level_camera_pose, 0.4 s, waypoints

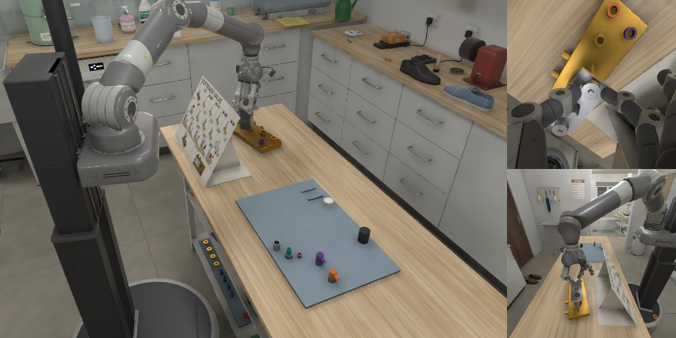R -10 760 1616, 0 100 0, -37 0 -93, 26, tips 0 -26 176, 30 95 176, 0 23 177, -30 95 176. Base. Camera 936, 0 57 82, 100 0 0
R497690654500600500463500407026t500500500i500500500m500500500r500500500 B500500500

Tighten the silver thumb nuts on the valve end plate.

R498688654500600500518500402036t500496500i500517491m500506500r500520489
